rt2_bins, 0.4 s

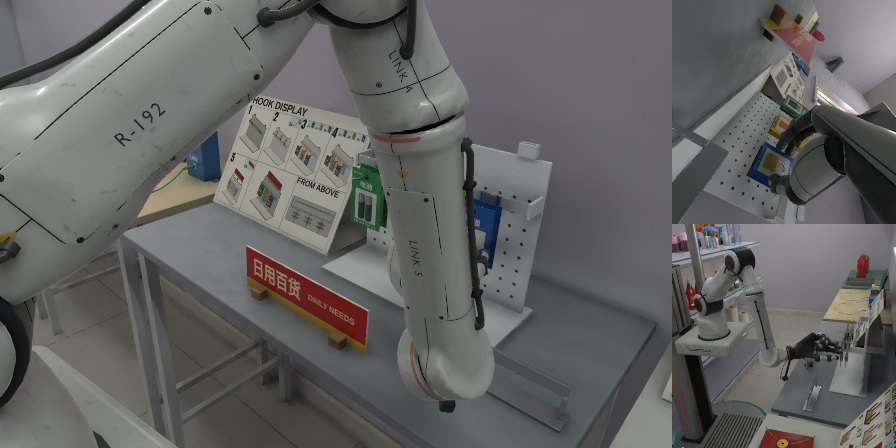R 697 -100 156, 99 -12 0, 12 99 4, 45, tips 21 33 176, 34 100 178, 9 100 178, -14 57 92, -30 55 83. Base. Camera -4 -363 542, 73 53 -43, 59 -81 1

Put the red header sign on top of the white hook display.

0 117 129 127 128 128 128 182 128 132 128 128 124 128 128 123 128 128 128 129 128 128 128 128 128 128
